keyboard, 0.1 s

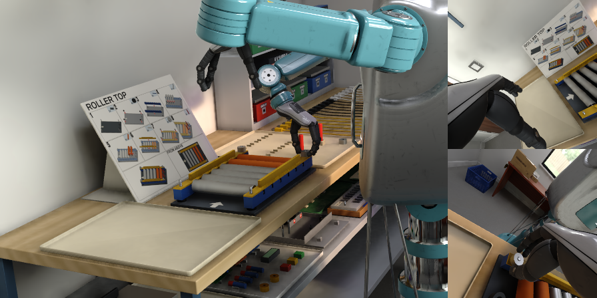R 183 554 1985, 0 100 -1, 73 -1 -69, 29, tips 15 24 125, 21 68 126, 4 69 125. L -6 287 1602, 0 100 0, 94 0 -33, 96, tips 15 12 123, 21 -106 124, 4 -106 125. Base. Camera 623, -2 26 97, 100 8 0

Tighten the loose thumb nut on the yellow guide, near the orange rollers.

R> x8 thumb 0 3 0 index 0 -3 0 middle 0 -3 0
